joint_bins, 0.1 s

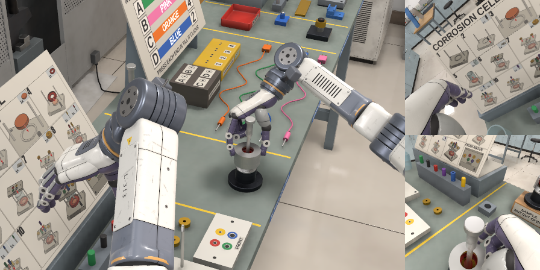R joints 12 63 17 57 98 -94 -38, 432 -600 89, -15 48 -87, 96 29 -1, 34, tips 14 13 124, 14 80 125, 6 45 63, -11 43 56, -22 42 51. L joints 89 -5 -63 74 44 -103 64, 598 -113 301, 0 0 -100, -100 0 0, 96, tips 15 12 123, 21 -106 124, 4 -106 125, -13 -107 122, -28 -104 102. Torso joints 655. Base. Camera 269 607 977, 18 -80 -57, -97 -24 3

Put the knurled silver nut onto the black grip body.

106 121 149 149 120 144 155 52 128 128 128 128 128 128 128 128 128 128 128 128 128 128 128 128 128 128 128 128 128 128 255 128 128 128 128 128 128 128 128 128 128 128 128 128 128 128 128 128 128 128
